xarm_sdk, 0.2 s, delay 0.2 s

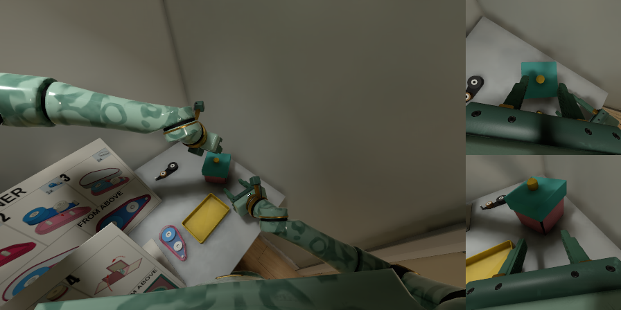R 422 -33 61, 76 45 -47, 51 -86 0, 60. L 505 39 197, 45 -24 -86, -45 -89 1, 50. Base. Camera 133 -6 597, 64 -5 -77, -8 -100 0
right.set_servo_cartesian([422.3, -32.6, 60.6, 179.5, -62.0, 31.4])
right.set_gripper_position(462)
left.set_servo_cartesian([504.6, 39.1, 196.7, 179.3, -30.4, -26.6])
left.set_gripper_position(390)
base.move(0.0, 0.0, 0.0)

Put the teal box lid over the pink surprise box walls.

finish()
